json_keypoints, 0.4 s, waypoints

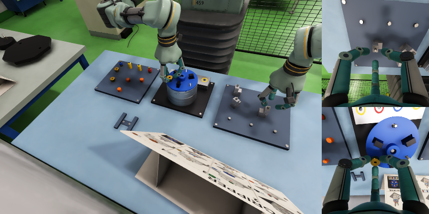R 479 -46 127, 0 -1 -100, 57 82 -1, 25, tips 0 -21 146, 17 10 146, -18 10 147. L 451 334 84, 0 0 -100, 54 -84 0, 31, tips 0 24 146, 21 -12 146, -20 -12 146. Base. Camera 937 171 590, -52 -32 -79, -41 91 -10
{"right": {"points": [479.6, -45.5, 247.0, 466.7, -64.7, 127.1, 492.0, -27.9, 126.8], "thumb": [0.0, -20.7, 145.7], "index": [17.1, 10.0, 146.1], "middle": [-18.0, 9.8, 146.7]}, "left": {"points": [450.7, 334.3, 203.6, 464.8, 312.1, 83.7, 437.0, 355.4, 83.5], "thumb": [0.0, 23.8, 146.2], "index": [20.7, -11.9, 146.1], "middle": [-20.3, -11.9, 146.2]}, "base": [0.0, 0.0, 0.000]}

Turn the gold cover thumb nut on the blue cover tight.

{"right": {"points": [479.4, -45.7, 248.2, 477.5, -70.3, 128.4, 481.3, -23.4, 128.0], "thumb": [0.0, -20.7, 145.6], "index": [18.2, 10.5, 146.2], "middle": [-19.1, 10.3, 146.0]}, "left": {"points": [451.2, 334.0, 203.2, 465.3, 311.7, 83.3, 437.4, 355.2, 83.1], "thumb": [0.0, 23.9, 146.1], "index": [20.0, -11.5, 146.1], "middle": [-20.3, -12.0, 146.1]}, "base": [-0.5, -0.6, -0.001]}
